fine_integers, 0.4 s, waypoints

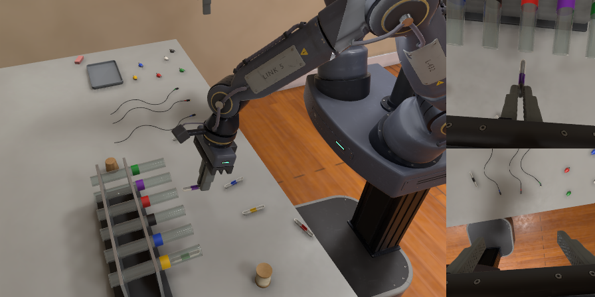R 431 -360 326, 0 0 -100, 0 -100 0, 110. L 556 102 99, 26 2 -97, 8 -100 0, 8. Camera 686 644 696, -23 -71 -66, -95 30 1
43079,-35995,32603,-31411,1,31,11000,55567,10228,9861,-31012,-1259,-4125,787

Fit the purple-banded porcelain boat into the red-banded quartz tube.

43078,-35993,32602,-31418,2,17,11000,55855,10134,9908,-31055,-1267,-3701,515
